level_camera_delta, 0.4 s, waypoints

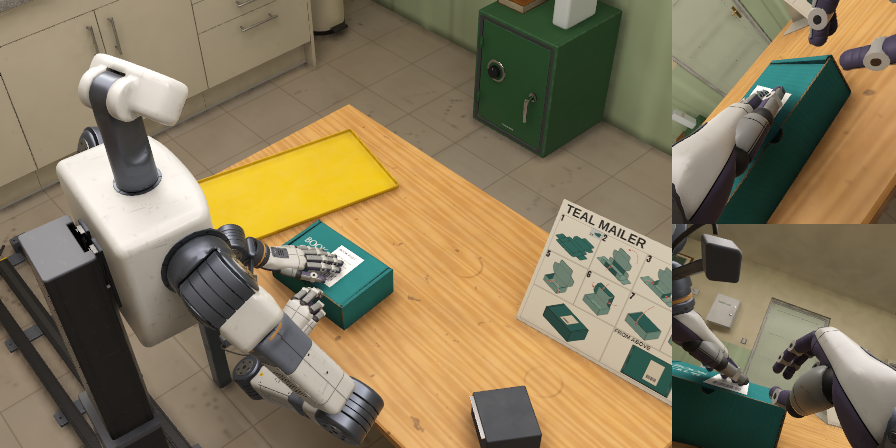R -141 1378 1243, 45 39 80, 40 -89 21, 16, tips 15 32 124, 24 62 125, 6 63 125, -10 40 66, -22 39 60. L -176 1454 1356, 19 98 6, -95 19 -24, 31, tips 55 -104 75, 27 -144 96, 4 -155 100, -18 -146 96, -40 -123 86. Base. Camera 1500, -4 68 73, 100 6 0

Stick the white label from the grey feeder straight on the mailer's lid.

R500500500500500500501t500500500i500499500m500500500r500500500l501500500 L490474490499500503498t500500500i500501501m500503503r500501501l500500499 B500500500
